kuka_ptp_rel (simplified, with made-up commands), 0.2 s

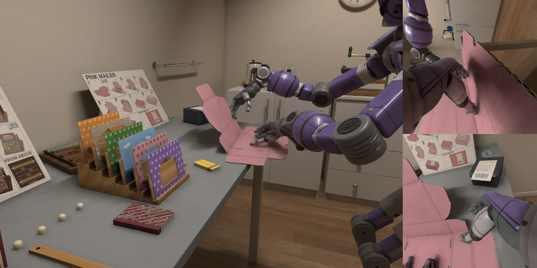R joints 77 26 -12 66 56 -81 37, 655 -208 884, -12 72 -68, 91 -19 -37, 65, tips 15 8 125, 21 88 126, 4 88 125, -13 87 122. L joints 72 37 -73 108 10 -29 -20, 544 -15 808, 83 -8 -55, 4 100 -7, 83, tips 6 2 124, 15 -95 125, 3 -97 125, -12 -98 121. Torso joints 379. Base. Camera 400 1109 1146, 31 -91 -27, -95 -32 0

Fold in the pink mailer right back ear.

R: PTP_REL {A1 -1.57, A2 1.12, A3 -2.24, A4 4.15, A5 -2.65, A6 1.22, A7 -3.03}
R: GRIP(60.2)
R: SET_thumb({thumb_x 0.0, thumb_y 1.8, thumb_z 0.0})
R: SET_middle({middle_x 0.0, middle_y -1.4, middle_z 0.0})
L: GRIP(84.4)
